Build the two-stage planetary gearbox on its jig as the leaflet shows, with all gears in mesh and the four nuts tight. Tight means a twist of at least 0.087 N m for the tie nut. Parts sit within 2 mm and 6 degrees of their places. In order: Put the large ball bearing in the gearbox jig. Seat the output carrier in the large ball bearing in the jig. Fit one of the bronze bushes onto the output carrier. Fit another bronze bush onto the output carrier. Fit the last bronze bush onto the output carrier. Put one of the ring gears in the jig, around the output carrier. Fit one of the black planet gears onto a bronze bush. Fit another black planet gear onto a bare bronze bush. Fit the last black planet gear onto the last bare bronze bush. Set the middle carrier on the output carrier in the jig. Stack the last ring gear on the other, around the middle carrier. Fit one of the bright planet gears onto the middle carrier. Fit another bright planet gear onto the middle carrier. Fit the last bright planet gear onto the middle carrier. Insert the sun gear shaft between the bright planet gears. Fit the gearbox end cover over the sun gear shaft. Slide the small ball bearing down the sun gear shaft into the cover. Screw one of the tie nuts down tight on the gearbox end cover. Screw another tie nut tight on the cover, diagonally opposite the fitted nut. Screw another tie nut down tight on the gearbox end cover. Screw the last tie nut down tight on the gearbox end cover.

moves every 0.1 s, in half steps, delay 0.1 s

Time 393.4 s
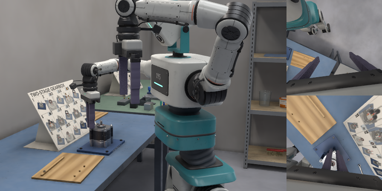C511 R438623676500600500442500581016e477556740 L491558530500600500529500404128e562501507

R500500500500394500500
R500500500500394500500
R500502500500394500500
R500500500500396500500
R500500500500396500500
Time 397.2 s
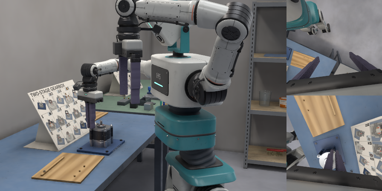C511 R439623675500600500440500580009e477555740 L491558530500600500529500404128e562501507

R497500501502606501500
R497500501500606500500
R497500501500606500500
R497500501502606501500
R497500501502602501500
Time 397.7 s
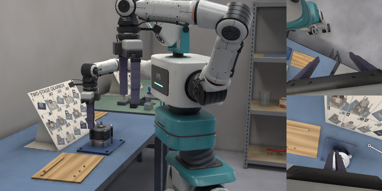C511 R439623675501600500526500596009e477555740 L491558530500600500529500404128e562501507

R497498501502582501500e501492498
R499498502500560500500
R499498502499548502500
R499498502502546501500
R499500502502548501500
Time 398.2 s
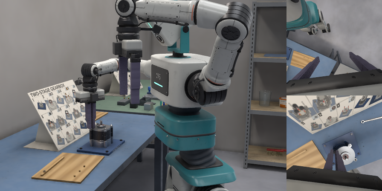C511 R438623675500600500582500558010e477555740 L491558530500600500529500404128e562501507

R499500502500548500500
R500500500500546500500
R500500500500542500500
R500500500500526500500
R500500500500510500500
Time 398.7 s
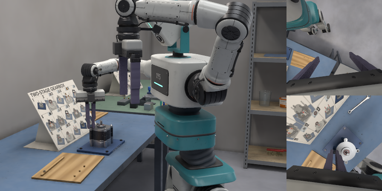C511 R438623676500600500597500523010e477555740 L491558530500600500529500404128e562501507

hold
hold
R500500500500500500510
R498500499500500500507
hold
R500500500
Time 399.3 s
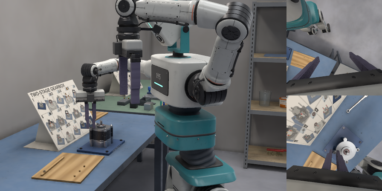C511 R438623676500600500597500522020e476555740 L491558530500600500529500404128e562501507

hold
hold
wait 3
R500486500
R499472497
R495462485500494500500
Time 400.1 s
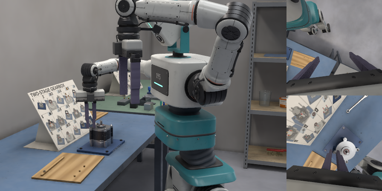C511 R438621676500600500597500522017e476554740 L491558530500600500529500404128e562501507

R488460468500488500508
R475482443500478500500
R467508423500468500500e436490441
R463522414500464500500e433490430
R463524411500464500500
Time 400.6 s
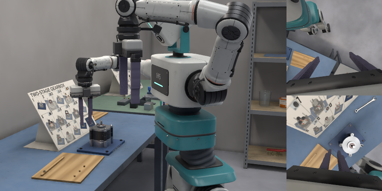C511 R433617664500600500592500538025e466552731 L491558530500600500529500404128e562501507

R463526411499464502500
R463526411497464501500
R464524412497464501500
R464524409499464502500
R463526411499464502500
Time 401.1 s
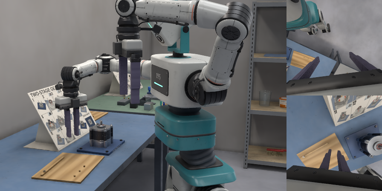C511 R422624637501600500572499570025e448554704 L491558530500600500529500404128e562501507

R463526411499464502500
R463524411499464502500
R463524411499464502500
R461526410498464503500
R462526413498464503500
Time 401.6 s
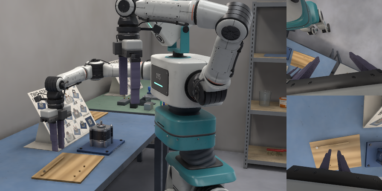C511 R413630615501600501547499588025e443557683 L491558530500600500529500404128e562501507

R465524422499468502500
R471526435499472502500
R482528462498484503500
R490526486
R496516499499500502500
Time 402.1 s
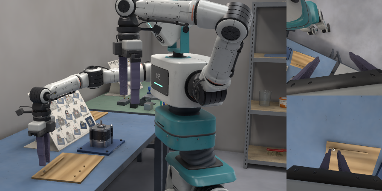C511 R405637596501600500522500598025e445562659 L491558529500600500529500404128e562501507

hold
hold
hold
R500506500
R500514500500502500500
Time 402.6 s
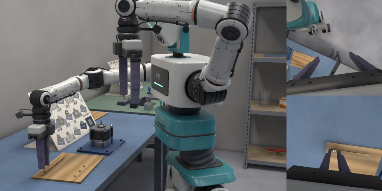C511 R404639596500600500521500598025e445563659 L491558530500600500529500404128e562501507

R500520500
R500520500500502500500
R500516500
R500512500
hold
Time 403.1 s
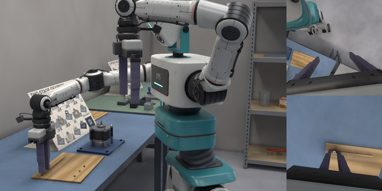C511 R404644596500600500523500597025e445565658 L491558530500600500529500404128e562501507

hold
R500500500500500500475
hold
hold
hold
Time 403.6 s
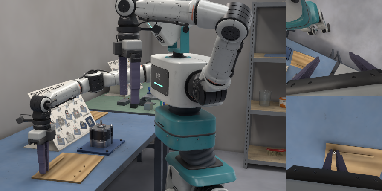C511 R404645596500600500523500597009e445566658 L491558530500600500529500404128e562501507

hold
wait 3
R500490500
R500478500
R502458504
R508446513500498500500
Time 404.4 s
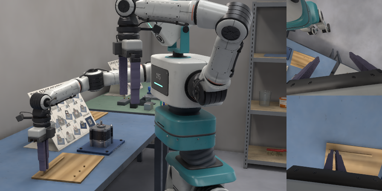C511 R404641596500600500523500597009e445564658 L491558530500600500529500404128e562501507

R525452543500486500500
R542466571501472498500
R549472585501466498500
R553476587501466498500
R554478588501466498500e510480602 Le500500500
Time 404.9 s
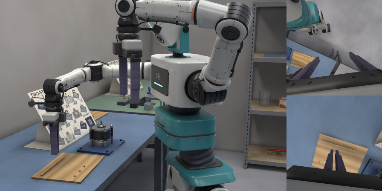C511 R414630612498600500503500600009e443558678 L491558530500600500529500404128e562501507

R556478589502466497500
R555478591502466497500
R553476590502464497500
R553476590502464497500
R553478587501466498500
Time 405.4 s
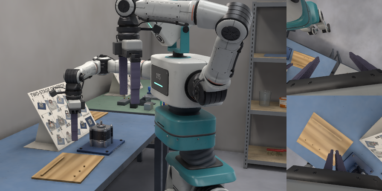C511 R429623636499600500470500595009e449554706 L491558530500600500529500404128e562501507

R554478588501466498500
R553476590502466497500
R553476590502466497500
R553478590501466498500
R553478590501466498500
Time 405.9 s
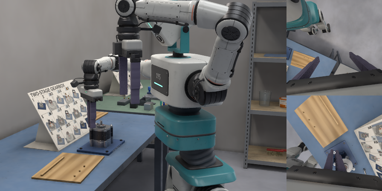C511 R445616662499600499439500579009e469553734 L491558530500600500529500404128e562501507

R554476588501464498500
R554478588501464498500
R551484586502468497500
R540508567502474497500
R525534545501482498500
